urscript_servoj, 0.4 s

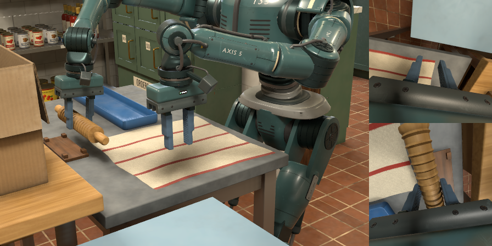R joints 106 20 -122 70 -70 68 -36, 584 -145 73, 10 -1 -100, 98 -17 10, 41. L joints 81 28 -64 66 73 -106 111, 582 219 126, 0 1 -100, 98 -20 -1, 35. Torso joints 361. Base. Camera 1234 925 517, -65 -68 -35, -72 69 -2
servoj([1.8523, 0.3546, -2.1315, 1.2299, -1.2289, 1.1837, -0.6368]) # right
rq_move(160) # right
servoj([1.4099, 0.4937, -1.1240, 1.1438, 1.2733, -1.8499, 1.9426]) # left
rq_move(175) # left
set_torso([0.361])
set_base([0.000, 0.000, 0.0000])

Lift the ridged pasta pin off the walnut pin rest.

servoj([1.9096, 0.2862, -2.1129, 1.4517, -1.2314, 1.1655, -0.3538]) # right
rq_move(183) # right
servoj([1.4099, 0.4953, -1.1238, 1.1452, 1.2734, -1.8495, 1.9426]) # left
set_base([0.000, 0.000, -0.0001])
